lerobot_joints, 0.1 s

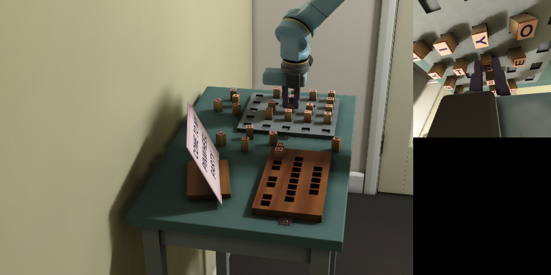R joints 15 40 3 99 -15 48 -114, 576 -120 858, 0 0 -100, 100 1 0, 16. Torso joints 469. Camera 405 1307 1516, 24 -85 -47, -97 -25 -4
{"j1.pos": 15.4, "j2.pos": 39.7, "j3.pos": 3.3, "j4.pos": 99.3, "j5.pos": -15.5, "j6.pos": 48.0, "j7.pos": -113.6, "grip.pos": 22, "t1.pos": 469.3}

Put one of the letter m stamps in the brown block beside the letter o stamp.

{"j1.pos": 15.4, "j2.pos": 39.0, "j3.pos": 3.3, "j4.pos": 99.2, "j5.pos": -15.7, "j6.pos": 49.0, "j7.pos": -113.9, "grip.pos": 9, "t1.pos": 469.4}
